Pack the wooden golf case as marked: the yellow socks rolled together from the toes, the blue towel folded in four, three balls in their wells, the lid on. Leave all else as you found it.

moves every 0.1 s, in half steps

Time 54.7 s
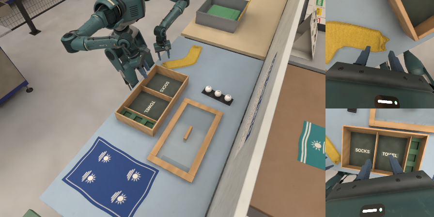C552 R475691460542590493483500401049e380653480 L500733544514599502402514483053e532659604

R500500500
R500500500500498500500
hold
hold
hold
L505524501500496504495e502508503
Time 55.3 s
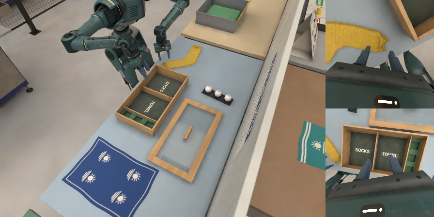C552 R475691460542590493484500401049e380653480 L500734544513599502402513482053e532659604

L510550501498494508491
L512562500497494511500
L510562501499494510500
L507554501
L504542500498498501491
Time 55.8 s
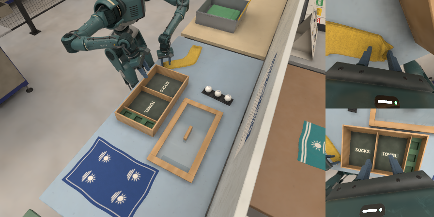C552 R475691460542590493484500401049e380654480 L503749544506600502403506477039e532668606

L504522500
L508508502499500498490
L512510505
L512510505502500499490
L515510505
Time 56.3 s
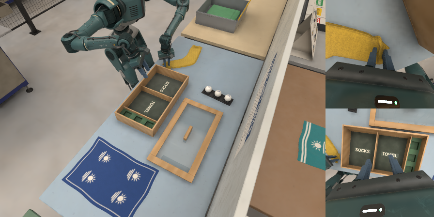C552 R475691460542590493484500401049e380654480 L505750544507600501403507477017e532669607

L510510506503500501491
L509510504502500499492
L502510503500500500495
hold
hold
hold
